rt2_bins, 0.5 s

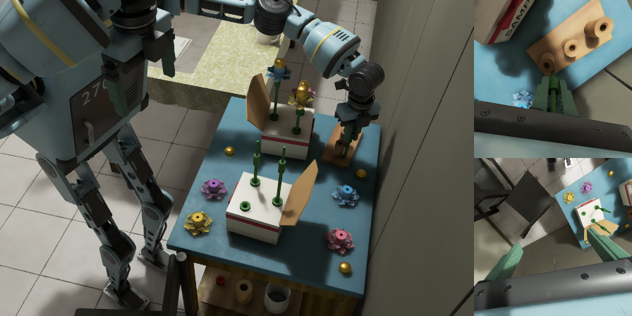R 395 -174 559, 0 0 -100, 0 100 0, 110. L 621 374 106, 1 -1 -100, 65 76 0, 15. Base. Camera 842 -602 1055, -35 57 -74, 84 54 1

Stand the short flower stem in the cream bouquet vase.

0 128 128 128 128 128 128 0 127 128 165 128 128 128 226 128 128 128
